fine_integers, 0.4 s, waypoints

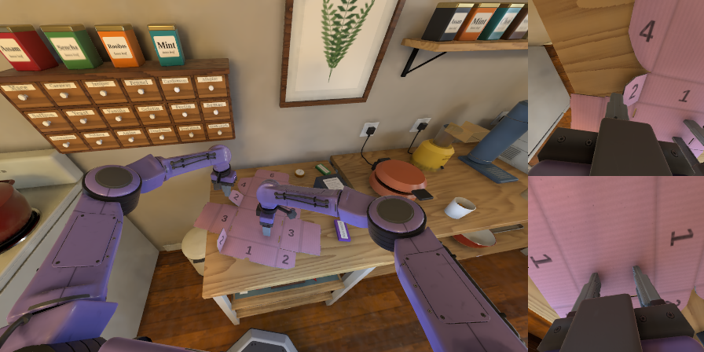R 514 45 15, 0 0 -100, 100 -9 0, 59. L 629 245 60, 0 -1 -100, -10 -100 1, 0. Base. Camera 129 12 662, 72 10 -69, 13 -99 0
51425,4476,1488,23149,21178,-27,5880,62861,24462,6021,31246,-1526,-2,0,0,0,0

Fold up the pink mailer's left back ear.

51435,4492,776,23139,21220,-74,5974,62409,18050,6645,29873,-1466,-106,0,-4,0,-2
